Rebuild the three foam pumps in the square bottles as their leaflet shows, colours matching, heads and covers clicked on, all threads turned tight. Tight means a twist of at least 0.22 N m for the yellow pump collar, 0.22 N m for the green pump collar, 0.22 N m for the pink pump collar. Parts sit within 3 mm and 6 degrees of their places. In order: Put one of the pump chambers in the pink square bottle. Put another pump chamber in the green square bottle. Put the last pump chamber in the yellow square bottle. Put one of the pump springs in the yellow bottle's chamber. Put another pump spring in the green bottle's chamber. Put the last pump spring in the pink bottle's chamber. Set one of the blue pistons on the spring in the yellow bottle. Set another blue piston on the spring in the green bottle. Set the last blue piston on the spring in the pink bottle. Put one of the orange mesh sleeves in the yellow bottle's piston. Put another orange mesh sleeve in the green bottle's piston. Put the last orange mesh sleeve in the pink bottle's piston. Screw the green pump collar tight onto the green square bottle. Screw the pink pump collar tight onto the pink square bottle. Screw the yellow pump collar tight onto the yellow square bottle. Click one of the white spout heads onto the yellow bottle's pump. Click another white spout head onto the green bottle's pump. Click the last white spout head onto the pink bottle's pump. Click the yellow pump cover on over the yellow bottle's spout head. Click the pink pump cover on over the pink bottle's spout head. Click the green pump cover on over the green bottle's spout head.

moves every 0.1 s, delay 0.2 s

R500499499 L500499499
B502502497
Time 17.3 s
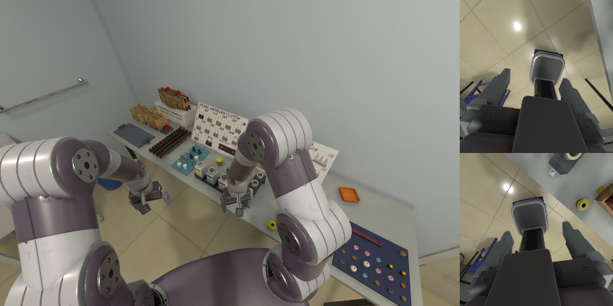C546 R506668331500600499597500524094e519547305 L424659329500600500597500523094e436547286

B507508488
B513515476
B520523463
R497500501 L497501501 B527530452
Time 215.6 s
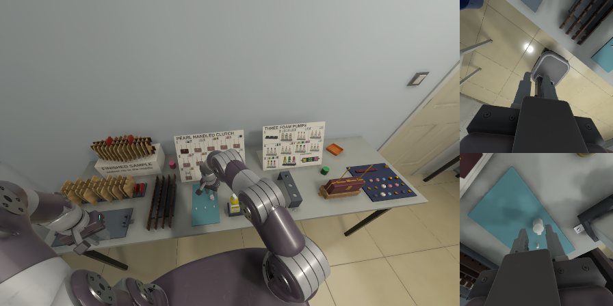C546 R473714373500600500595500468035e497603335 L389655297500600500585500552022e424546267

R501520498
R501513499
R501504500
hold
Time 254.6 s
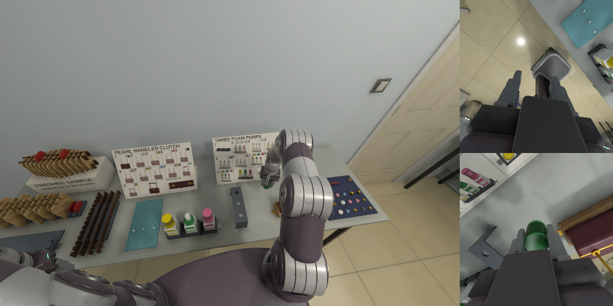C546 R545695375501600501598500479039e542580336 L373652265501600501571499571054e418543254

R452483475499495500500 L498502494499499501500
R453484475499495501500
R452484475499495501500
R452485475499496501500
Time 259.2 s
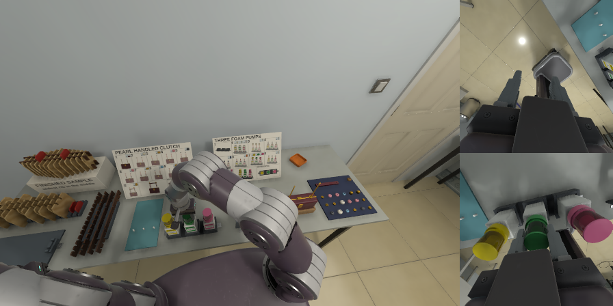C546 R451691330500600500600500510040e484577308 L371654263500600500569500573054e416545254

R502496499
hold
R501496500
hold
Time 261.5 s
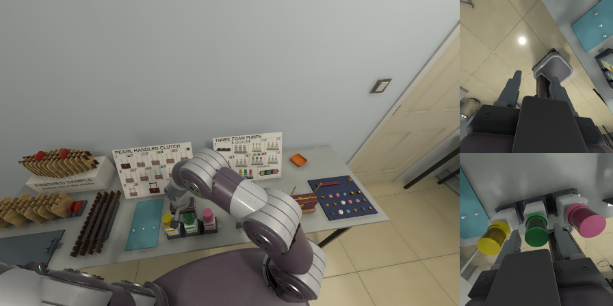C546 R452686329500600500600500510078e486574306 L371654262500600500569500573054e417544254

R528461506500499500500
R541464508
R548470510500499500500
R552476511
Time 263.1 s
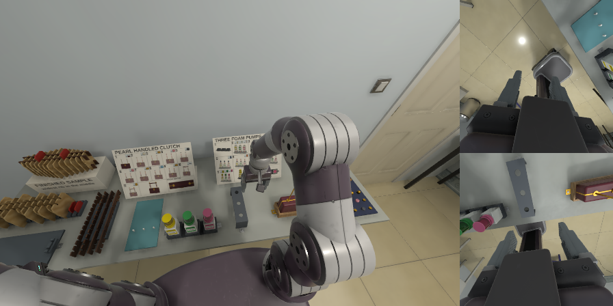C546 R526653345499600500599501515080e533544299 L371654262500600500569500573054e416544254

R507502501
R502500500500500499500
hold
hold
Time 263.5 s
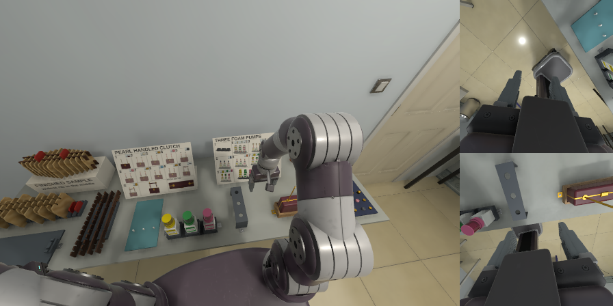C546 R532655347500600500599500516080e536545301 L371654262500600500569500573054e416544254

hold
hold
hold
hold
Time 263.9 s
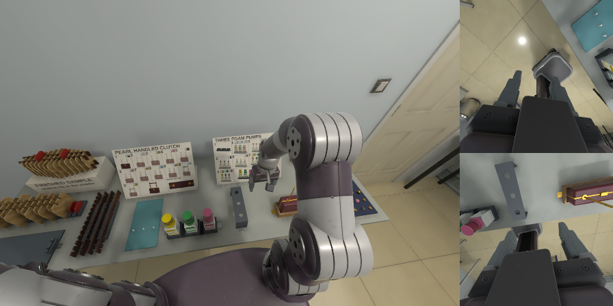C546 R532655347500600500599500516080e535545301 L371654262500600500569500573054e416544254

hold
hold
hold
hold
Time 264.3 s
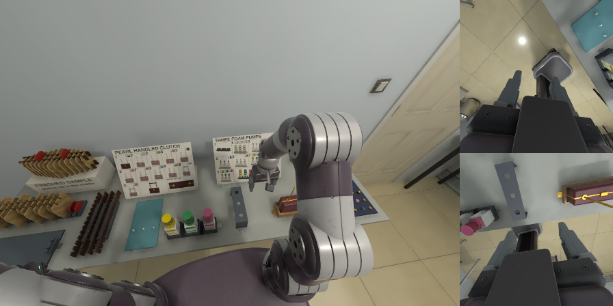C546 R532655347500600500599500516080e536545301 L371654262500600500569500573054e416544254

done
